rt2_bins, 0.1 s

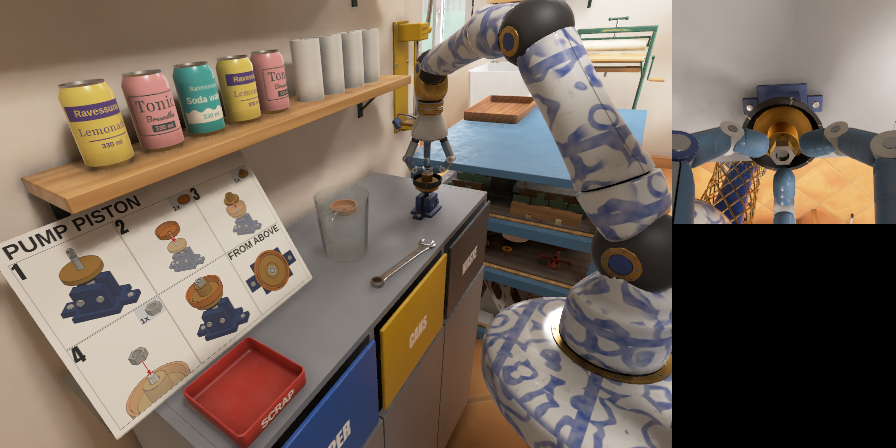R 521 -249 113, 2 -1 -100, -47 -88 0, 28, tips 0 -22 133, 19 11 133, -19 11 132. Base. Camera 62 588 485, 61 -64 -48, -75 -66 -8

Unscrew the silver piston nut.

0 127 128 128 129 129 87 205 128 128 128 128 128 128 128 128 128 128 128 128
